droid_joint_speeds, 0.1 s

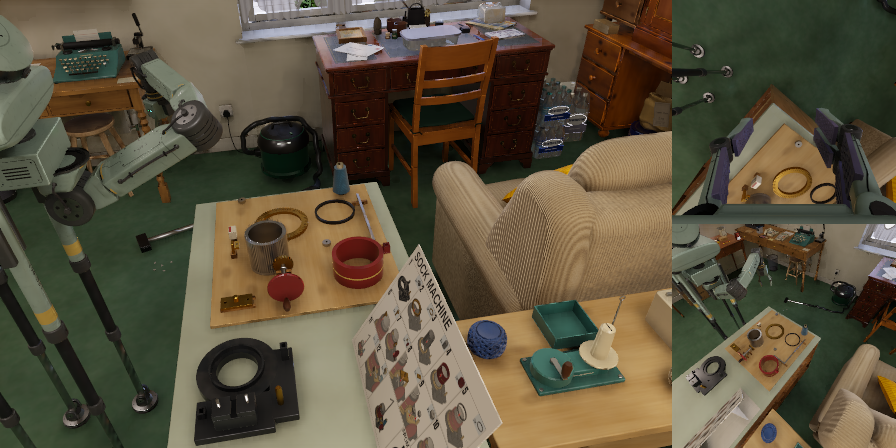R joints 4 112 -69 118 -68 95 -13, 434 353 230, 10 8 -99, 75 65 12, 77. Torso joints 610. Base. Camera 720 -1187 942, 11 80 -59, 98 -17 -5

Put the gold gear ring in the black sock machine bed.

[0.26, -0.17, 0.09, 0.28, -0.32, 0.01, 0.68, 0.65, 0.001, 0.000, 0.000, 0.00]
